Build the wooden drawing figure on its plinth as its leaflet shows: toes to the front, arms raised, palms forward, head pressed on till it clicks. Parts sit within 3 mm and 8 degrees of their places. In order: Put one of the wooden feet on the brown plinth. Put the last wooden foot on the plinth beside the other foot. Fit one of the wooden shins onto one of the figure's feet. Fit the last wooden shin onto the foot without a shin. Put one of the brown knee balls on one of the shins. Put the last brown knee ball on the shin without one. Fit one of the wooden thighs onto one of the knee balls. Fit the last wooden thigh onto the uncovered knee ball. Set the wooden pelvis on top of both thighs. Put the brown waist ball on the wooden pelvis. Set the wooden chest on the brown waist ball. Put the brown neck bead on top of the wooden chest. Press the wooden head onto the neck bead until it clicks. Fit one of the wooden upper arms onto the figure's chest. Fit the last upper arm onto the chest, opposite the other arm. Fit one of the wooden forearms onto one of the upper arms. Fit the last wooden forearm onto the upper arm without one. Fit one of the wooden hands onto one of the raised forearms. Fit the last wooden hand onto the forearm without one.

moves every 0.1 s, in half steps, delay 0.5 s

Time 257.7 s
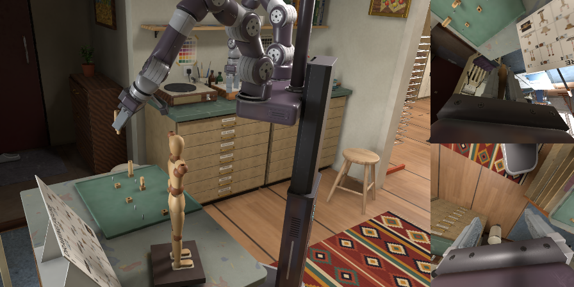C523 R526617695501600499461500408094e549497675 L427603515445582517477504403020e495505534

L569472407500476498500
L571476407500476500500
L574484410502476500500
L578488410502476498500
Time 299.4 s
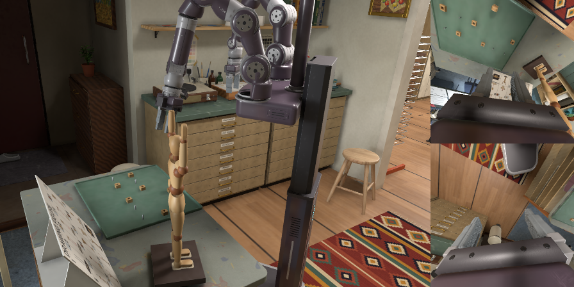C523 R526617695501600499461500408094e549497675 L456625560482596479573498432040e490505570

L506612537504510499500
L507612527504508499500
L505602515
L503586508502504502500
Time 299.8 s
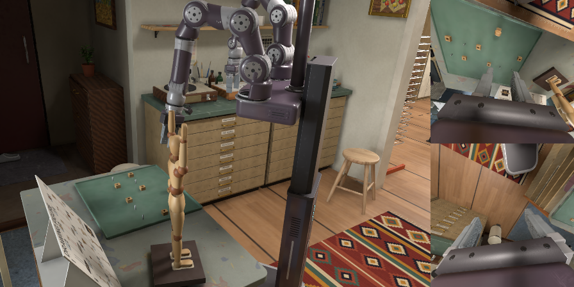C523 R526617695500600499461500408094e549497675 L457643573483597484564498423040e485523579

L503558504
L502534502
L500518500
L502512500
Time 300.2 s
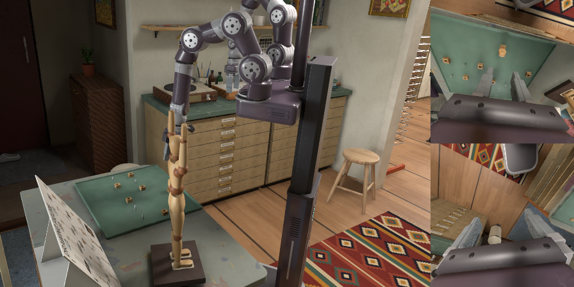C523 R526617695500600499461500408094e549497675 L459666582484598487557498418040e483545585

L500508500
L500506500
hold
hold
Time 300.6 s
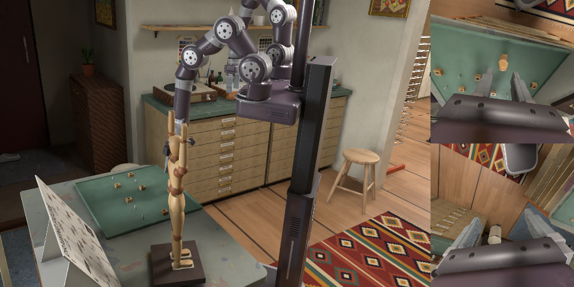C523 R526617695500600499461500408094e549497675 L459682584484598488555499417040e483558585

hold
hold
hold
hold
